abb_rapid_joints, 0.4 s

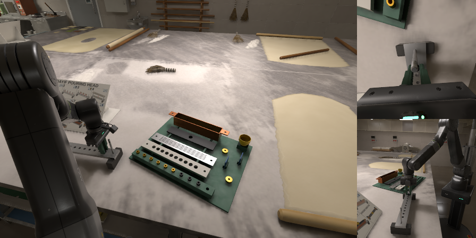R joints 21 43 83 0 54 -53, 519 -249 72, 0 1 -100, -52 85 1, 15. Torso joints 482. Base. Camera -110 -66 677, 53 -59 -61, -74 -67 0
MoveAbsJ [21.4,43.1,83.3,0.4,53.8,-53.2], vmax, fine, tool0;
g_MoveTo 15.5;
Set_torso [482.1];
Set_base [0.0,0.0,0.0];

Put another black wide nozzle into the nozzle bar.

MoveAbsJ [21.5,42.4,83.4,0.4,54.4,-53.3], vmax, fine, tool0;
g_MoveTo 27.7;
Set_base [0.1,-0.1,0.0];
